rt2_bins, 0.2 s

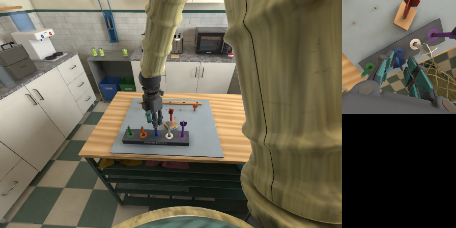R 625 -150 152, -1 0 -100, -94 -34 1, 38. Base. Head -23 41. Camera 129 -32 635, 70 -29 -66, -38 -92 0

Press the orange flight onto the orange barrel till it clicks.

0 132 119 143 128 128 128 170 128 128 128 128 128
